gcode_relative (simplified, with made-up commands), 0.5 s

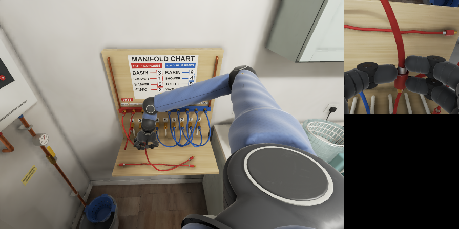R 696 -469 203, 29 -4 -96, 69 70 18, 9, tips 0 -17 159, 15 13 160, -15 16 161. Base. Head -48 37. Camera 113 -75 978, 53 -59 -60, -74 -67 0

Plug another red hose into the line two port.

G91 G1 X83.3 Y-76.3 Z-16.4 A-0.1 B0.1 C-0.3 S0.0
M100 (thumb) 0.0 1.6 -1.2
M100 (index) 0.0 -1.0 -0.5
M100 (middle) 0.0 -1.9 -1.1
